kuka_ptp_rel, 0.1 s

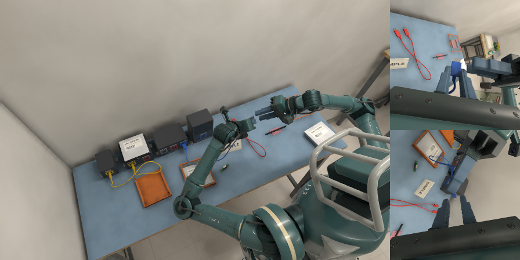R joints 86 33 -60 114 -105 71 -61, 469 11 338, 46 62 -64, 40 50 77, 23. L joints 64 41 -40 115 -91 68 44, 467 53 316, 31 -79 -53, -46 -61 64, 19. Torso joints 419. Base. Camera -18 480 1196, 52 -19 -83, -40 -92 -4

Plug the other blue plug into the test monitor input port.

R: PTP_REL {A1 0.68, A2 0.70, A3 1.13, A4 0.72, A5 0.36, A6 0.92, A7 3.61}
L: PTP_REL {A1 -0.23, A2 0.49, A3 -0.14, A4 -0.23, A5 -0.33, A6 0.12, A7 -0.52}
L: GRIP(0.0)
